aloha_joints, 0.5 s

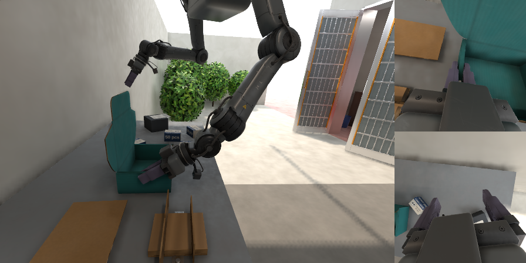R joints -25 24 -11 127 -12 -66 34, 374 -228 275, 53 3 -85, 5 -100 0, 94. L joints -25 16 6 70 -19 16 3, 339 346 58, 84 -20 -51, -23 -97 0, 13. Torso joints 680. Base. Camera 360 835 362, -32 -89 -32, -94 33 5
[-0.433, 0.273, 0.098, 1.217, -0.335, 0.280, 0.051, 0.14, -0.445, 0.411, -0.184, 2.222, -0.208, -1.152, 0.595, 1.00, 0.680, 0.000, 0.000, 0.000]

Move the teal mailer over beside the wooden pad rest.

[-0.268, 0.269, 0.053, 1.123, -0.334, 0.215, 0.053, 0.07, -0.445, 0.410, -0.182, 2.222, -0.211, -1.152, 0.595, 1.00, 0.680, 0.000, 0.000, 0.000]
